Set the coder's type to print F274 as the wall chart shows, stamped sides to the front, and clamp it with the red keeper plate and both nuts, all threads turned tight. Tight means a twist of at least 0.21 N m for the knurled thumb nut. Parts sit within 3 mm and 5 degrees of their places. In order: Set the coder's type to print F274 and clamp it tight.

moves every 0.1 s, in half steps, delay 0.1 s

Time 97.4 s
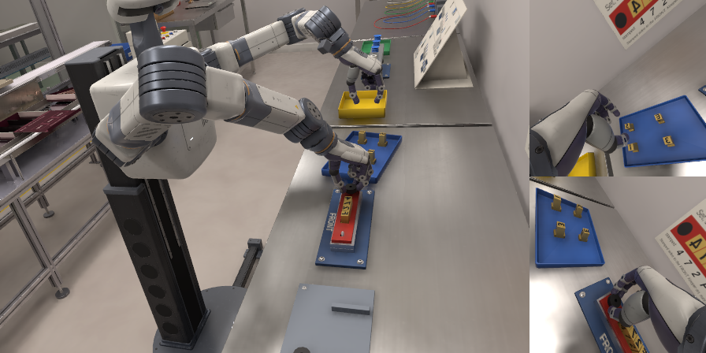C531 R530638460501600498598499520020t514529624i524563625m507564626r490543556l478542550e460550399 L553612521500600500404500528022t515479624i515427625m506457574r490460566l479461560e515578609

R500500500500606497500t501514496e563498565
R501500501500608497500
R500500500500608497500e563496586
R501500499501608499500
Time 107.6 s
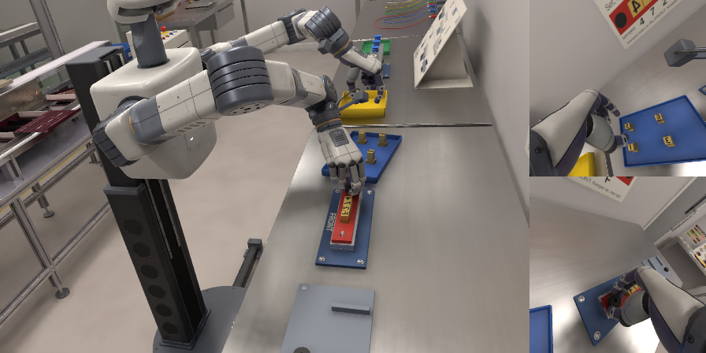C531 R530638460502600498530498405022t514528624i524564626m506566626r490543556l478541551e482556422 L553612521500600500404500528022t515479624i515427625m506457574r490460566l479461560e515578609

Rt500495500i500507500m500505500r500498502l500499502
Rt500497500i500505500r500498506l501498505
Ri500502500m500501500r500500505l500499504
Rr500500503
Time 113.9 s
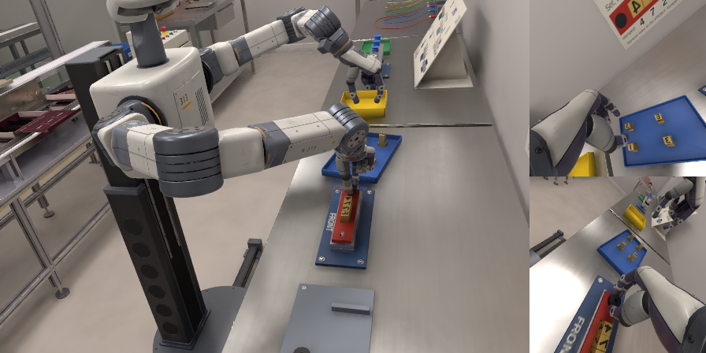C531 R530638460501600497540502592018t515530624i524562625m507564625r490542556l478541551e460571389 L553612521500600500404500528022t515479624i515427625m506457574r490460566l479461560e515578610

R503500500501556499500e493412531
R501500499501556499500
R501500499500554500500e502428541
R500500500500550500500e503478516
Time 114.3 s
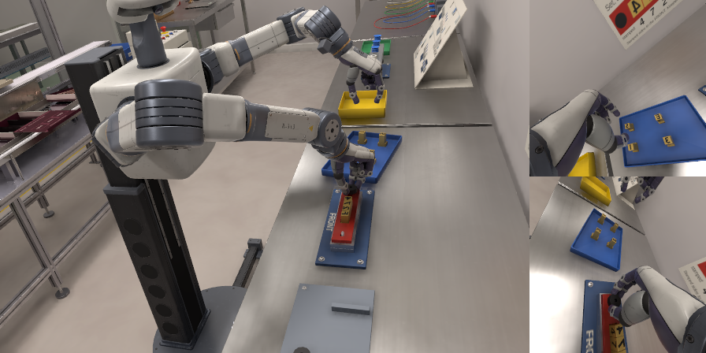C531 R530638460502600498576500565018t515530624i524562625m507564625r490543556l478542551e457553395 L553612521500600500404500528022t515479624i515427625m506457574r490460566l479461560e515578609

R501502499500550500500e505520490
R501502499501554499500e508540482
R502500496501556499500t508533486m498481491e512540487
R503500497500556497500
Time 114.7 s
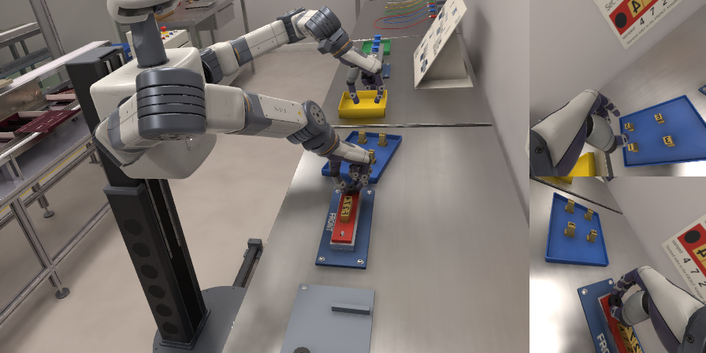C531 R530638460502600498596499528018t512531624i524562625m507565626r490543556l478542551e459556394 L553612521500600500404500528022t515479624i515427625m506457574r490460566l479461560e515578609

R503500497500556497500
R502500496501556499500e529494530
R502500496500556500500t511532486
R502500496500558500500
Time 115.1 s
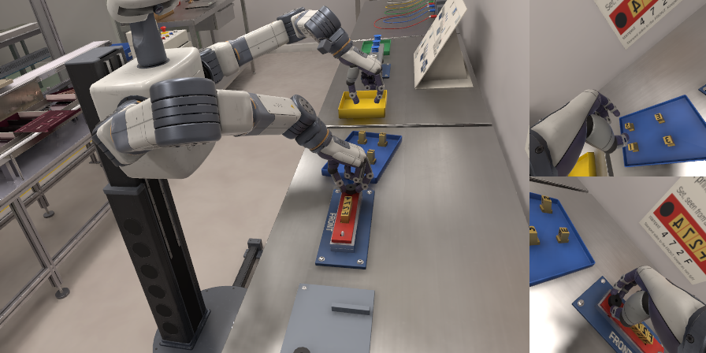C531 R530638460502600499600498494017t511531623i524562625m505564625r490543556l478542551e463557397 L553612521500600500404500528022t515479624i515427625m506457574r490460566l479461560e515578609

R502500496500558500500
R502500496500556500500e536492543
R500500494500556500500t514532486
R500500494500558500500
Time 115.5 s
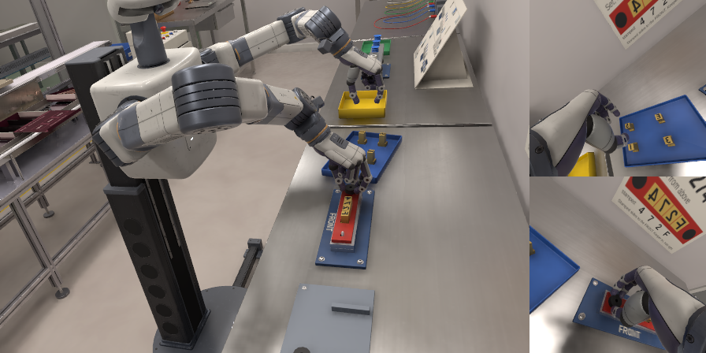C531 R530638460502600499587497451016t508531623i524561625m505564625r490543556l478542551e472556407 L553612521500600500404500528022t515479624i515427625m506457574r490460566l479461560e515578609

R499500496500548500500t517533485
R498500494499528501500
hold
Rt519533485
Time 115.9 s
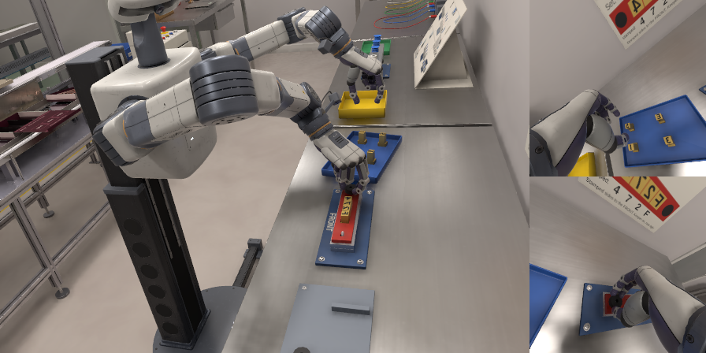C531 R531638460503600498572497430016t507531623i525560625m505564625r490543556l478542551e476556412 L553612521500600500404500528022t515479624i515427625m506457574r490460566l479461560e515578609

hold
Rt512519494i498492497m500489496
Rt501502500i500499500m500499500
Rt500498500i500502500m500502500
Rt500496500i500504500m500504500
Rt503491500i499509500m500509500r500499502l500500502
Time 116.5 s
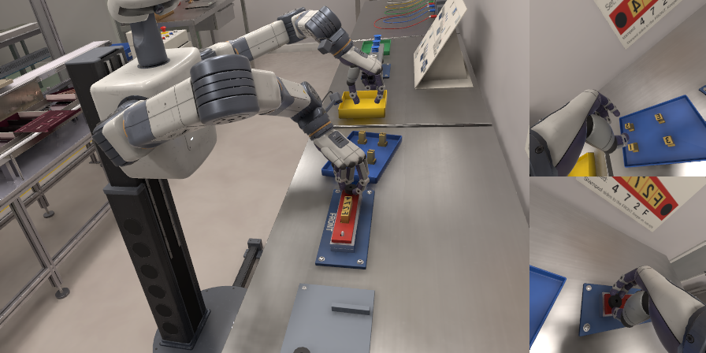C531 R530638460502600498571497430020t507529623i526562625m505565626r490543556l478542551e476556412 L553612521500600500404500528022t515479624i515427625m506457574r490460566l479461560e515578609

Rt506487501i499514500m501510500r500499504
Rt506491501i499512500l501498505
Ri499506500m501503499r500499506l500499503
Rt503500500l501497504
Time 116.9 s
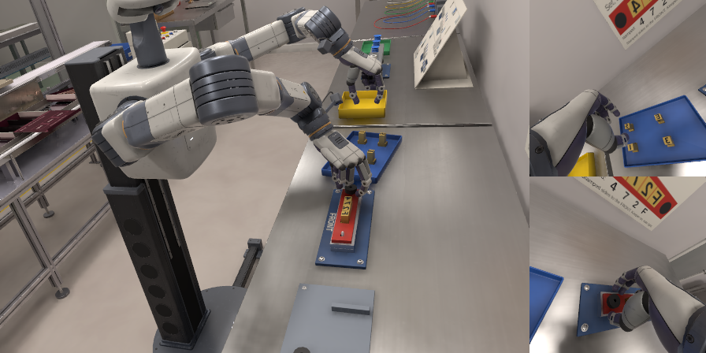C531 R530638459502600498571497429042t512518624i524575625m506575626r490541559l478541554e476556412 L553612521500600500404500528022t515479624i515427625m506457574r490460566l479461560e515578609

Rr500499505l501499503
Rr500500502l501499503
Rr500500502
R500490500l500500501
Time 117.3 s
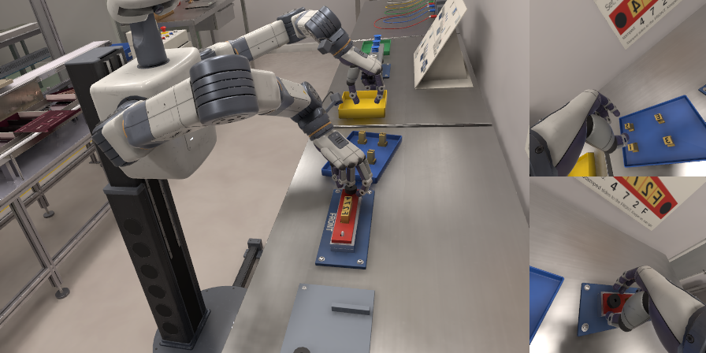C531 R530638460502600498571497429043t515518624i524576625m506576625r490540565l479539558e476556412 L553612521500600500404500528022t515479624i515427625m506457574r490460566l479461560e515578609

R500470500e489480499
R496458493500496500500e478474490
R491460478500490500500e466480471
R486472457500482500500e451490448
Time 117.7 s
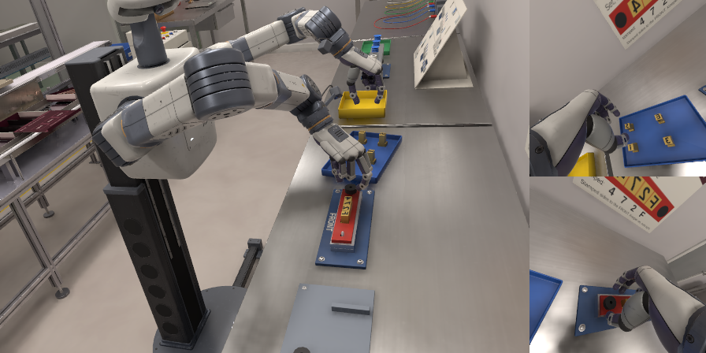C531 R530633459502600498572497430043t515518624i524576625m506576625r490540566l478539559e473553411 L553612521500600500404500528022t515479624i515427625m506457574r490460566l479461560e515578609

R477490432501472501500e429502424
R469504417501466501500e412514410
R467508412500464500500e402526411
R467506412500464500500
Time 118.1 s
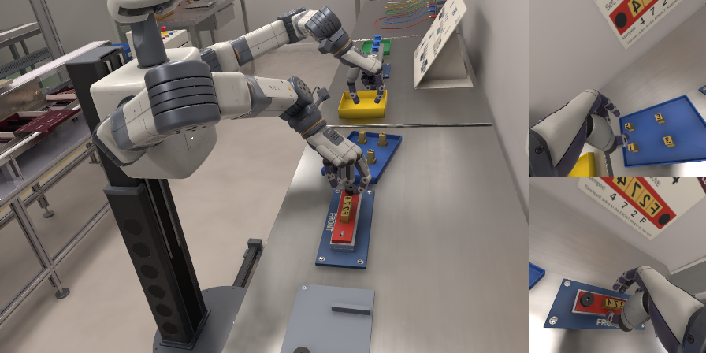C531 R525630446501600498583498445043t515518624i524576625m506576625r490540566l478539559e459553397 L553612521500600500404500528022t515479624i515427625m506457574r490460566l479461560e515578609

R468508416501464501500e387558418
R468508416500464500500e387570430
R470508412500464500500e383576441
R468506410500464500500e385570458
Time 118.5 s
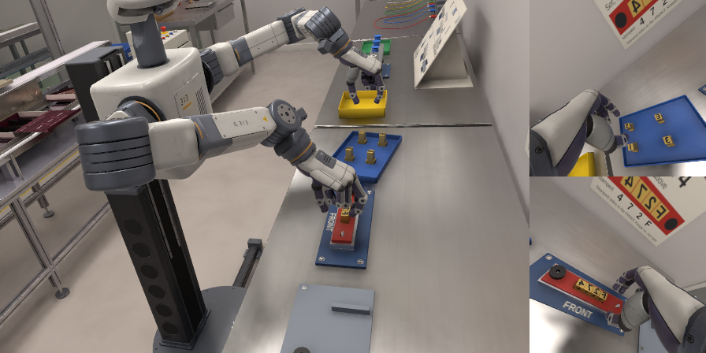C531 R518632428502600499595498469043t515518624i524576625m506576625r490540566l478539559e436564380 L553612521500600500404500528022t515479624i515427625m506457574r490460566l479461560e515578610

R467508412499464501500e393560472
R468508413499464501500e403546484
R470506415500464500500
R470506415500462500500
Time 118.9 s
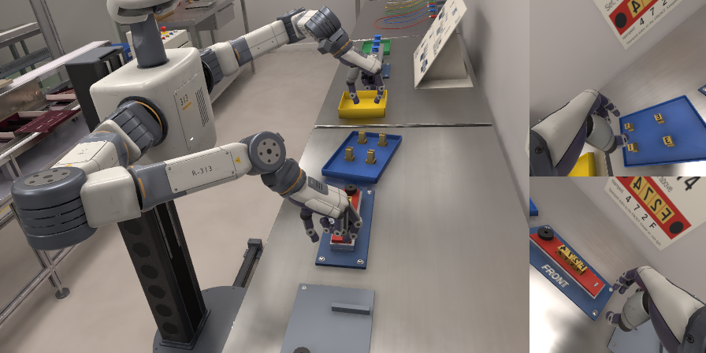C531 R511633409501600499600499495043t515518624i524576625m506576625r490540566l478539559e413577373 L553612521500600500404500528022t515479624i515427625m506457574r490460566l479461560e515578609

R468508413499462501500
R467508412499464501500
R470508415499464501500
R468508413500462503500
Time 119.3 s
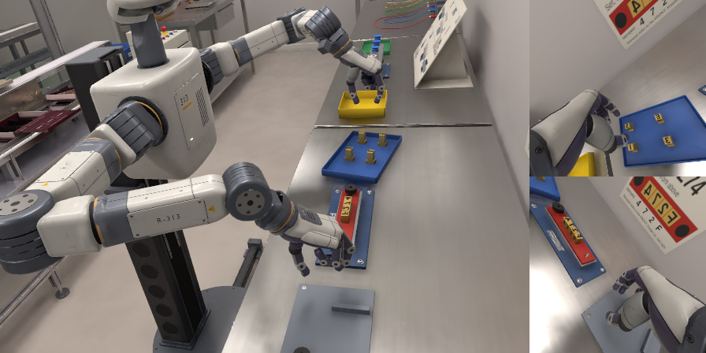C531 R505635391501600500598499521043t515518624i524576625m506576625r490540566l478539559e400585373 L553612521500600500404500528022t515479624i515427625m506457574r490460566l479461560e515578609

R470506415499462501500
R469506417500464500500
R473506425500464500500
R477508435499466501500
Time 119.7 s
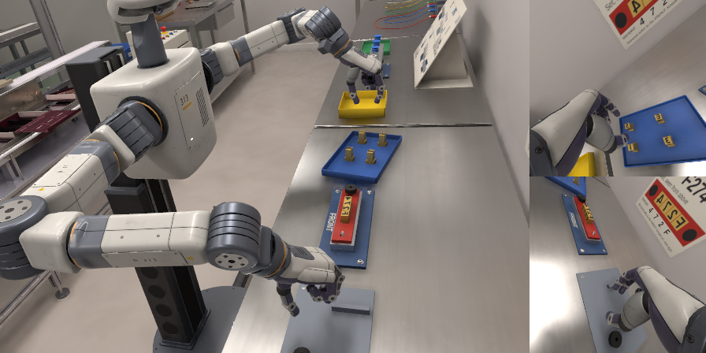C531 R497636370501600500587499549043t515518624i524576625m506576625r490540566l478539559e399586373 L553612521500600500404500528022t515479624i515427625m506457574r490460566l479461560e515578609

R481510445499472501500
R486516457499480501500
R491522468499490501500
R491524478
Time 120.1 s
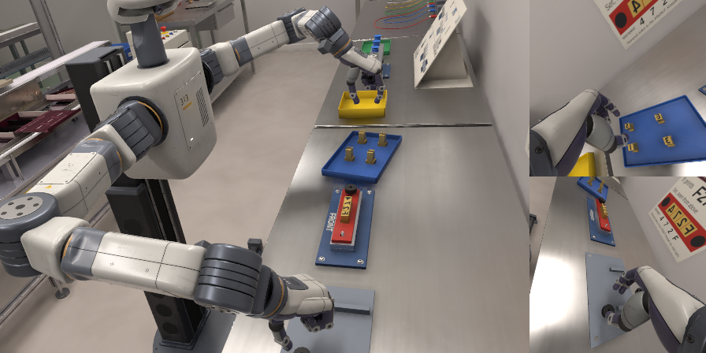C531 R494639360500600500577500564043t515518624i524576625m506576625r490540566l478539559e402585373 L553612521500600500404500528022t515479624i515427625m506457574r490460566l479461560e515578609

hold
hold
hold
hold
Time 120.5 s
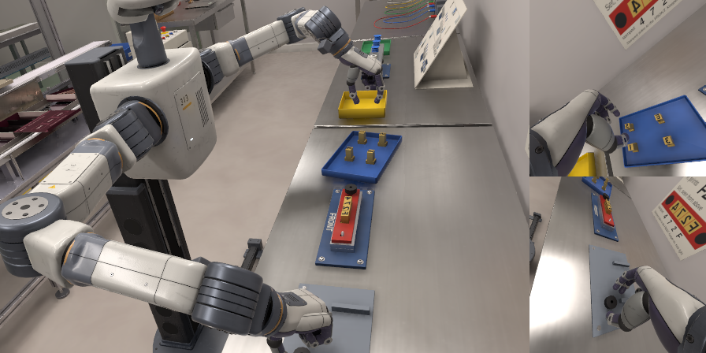C531 R492642358500600500576500565043t515518624i524576625m506576625r490540566l478539559e403585373 L553612521500600500404500528022t515479624i515427625m506457574r490460566l479461560e515578609

R500510500t500504500i500496500m500496500
R500520500i500495500
R500524500t500504500m500496500
R500520500t500504500i500495500m500496500
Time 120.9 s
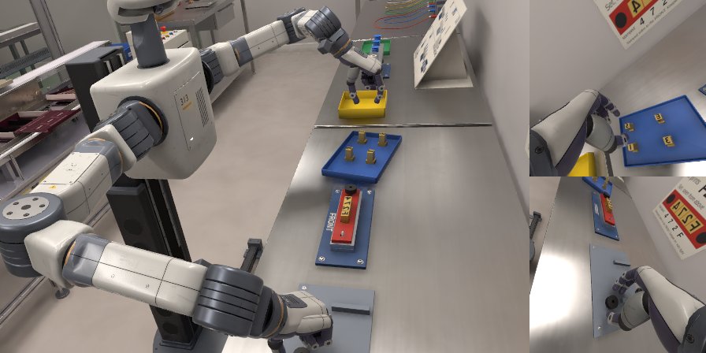C531 R492644358500600499576501565036t515521624i524572625m506572625r490540566l478539559e403586373 L553612521500600500404500528022t515479624i515427625m506457574r490460566l479461560e515578609

R500512500i500495500m500496500
Rt500503500i500495500m500496500
Rt500504500i500495500m500496500
Ri500495500m500496500
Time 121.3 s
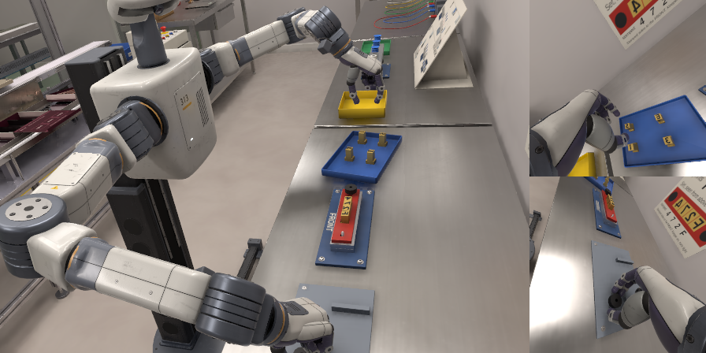C531 R492646358500600499576501565028t515524624i524566625m506568625r490540566l478539559e403586372 L553612521500600500404500528022t515479624i515427625m506457574r490460566l479461560e515578609

Rt500504500i500495500m500496500
Rt500499500i500499500m500496500
Rt500501500i500499500m501500500
Rt501506499i499497499m500499499
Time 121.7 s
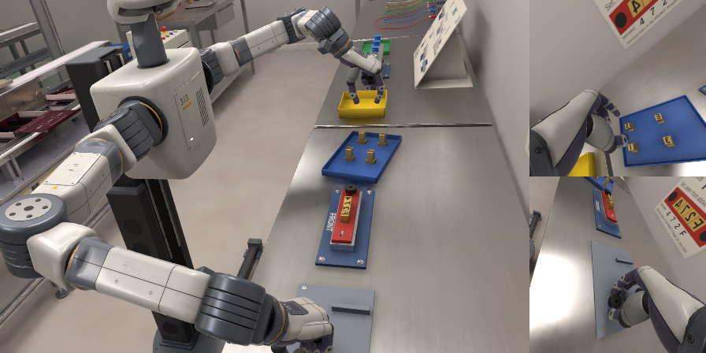C531 R492646358500600499576501565024t515525624i524563626m506564625r490540566l478539559e403586372 L553612521500600500404500528022t515479624i515427625m506457574r490460566l479461560e515578609

R500498500t501512497i499494498m500497498r500500497l501501498
R500480500t501510498i499495499
R501458501t501510498r500500497l501501497
R501438501i499494499m500496499r500500497
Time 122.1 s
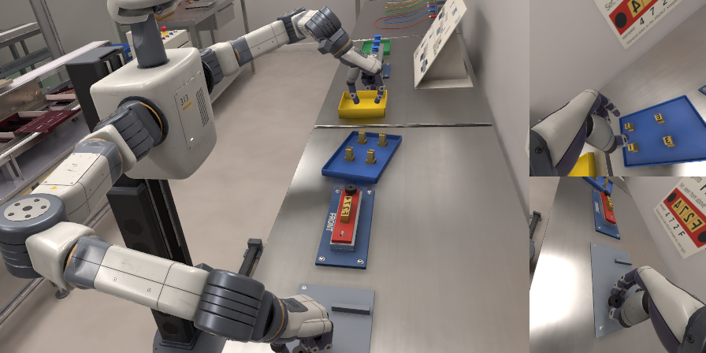C531 R492644358500600500576500564021t515527624i524563626m506564625r490540563l479540557e403586372 L553612521500600500404500528022t515479624i515427625m506457574r490460566l479461560e515578609

R502426506i499494498l500500498
R509432522500494500500r500500497l500500498
R517450541500488500500t501510498l500500498
R529472565500480500500t501511497r500501497l500501498e521482500
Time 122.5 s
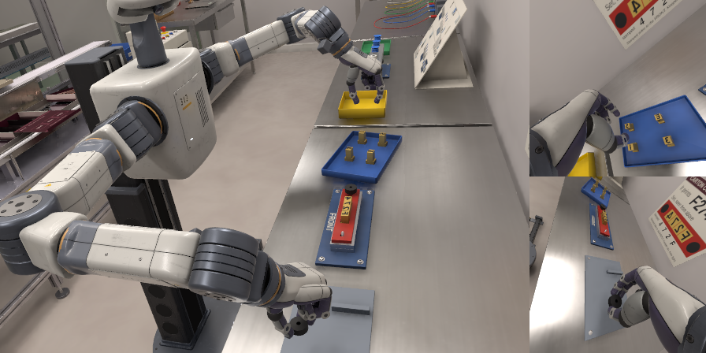C531 R494629361500600499575500567021t515527624i524562625m506564625r490540560l479540555e403584373 L553612521500600500404500528022t515479624i515427625m506457574r490460566l479461560e515578609

R536490586501472501500l500501498e530478500
R538498594501470501500i499494498m499495498r500501497l500501498e540482499
R537502596501470501500r500501498l500501498e544482501
R537502593500472500500t502512497i499493498e545482503
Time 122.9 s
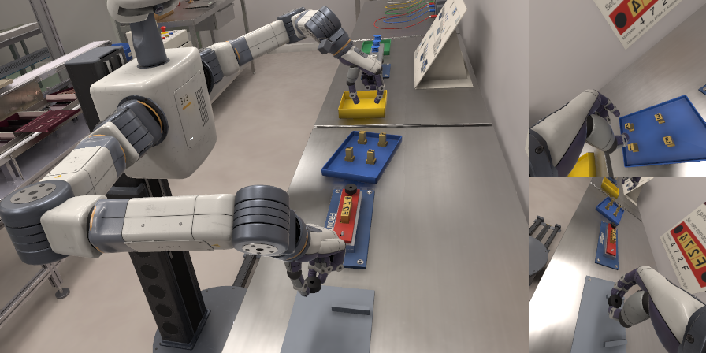C531 R501627379499600500560501580021t515528624i524562625m506564625r490541557l478541552e409581372 L553612521500600500404500528022t515479624i515427625m506457574r490460566l479461560e515578609

R538500594501472499500t502513497r500501499e552480504
R538500594501470499500m500495498r500501499
R539500592500470500500
R537502593500472500500
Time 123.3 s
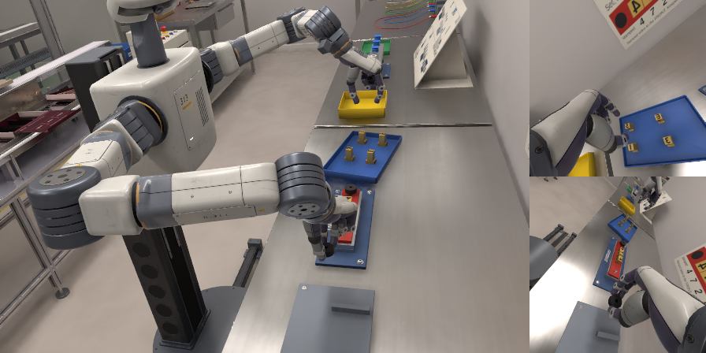C531 R510627401500600499539501592021t515528624i524563625m506564625r490543556l478542551e424576374 L553612521500600500404500528022t515479624i515427625m506457574r490460566l479461560e515578609

R537502593501472499500e568484517
R533500583501472499500e565484519
R530502570500474500500e561486521
R518514548
